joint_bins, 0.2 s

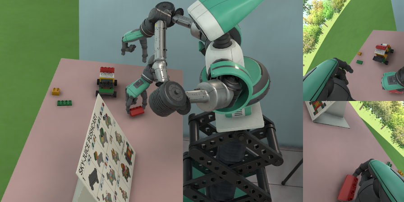R joints 107 41 -108 133 44 -60 71, 415 0 29, 0 0 -100, 82 58 0, 41, tips 15 6 125, 15 79 125, 6 43 72, -10 40 64, -21 39 58. L joints 120 45 -64 122 89 -93 52, 435 61 325, -1 0 -100, -90 43 1, 53, tips 15 0 125, 15 -93 126, 6 -44 74, -10 -40 66, -22 -39 59. Torso joints 142. Base. Camera 349 1708 1251, 0 -82 -57, -100 -6 8

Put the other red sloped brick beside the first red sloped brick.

136 133 136 130 143 123 124 68 128 129 128 128 127 128 128 128 126 128 128 126 129 128 127 128 128 128 128 128 128 128 142 128 128 128 128 128 128 128 128 128 128 128 128 128 128 128 128 128 128 128
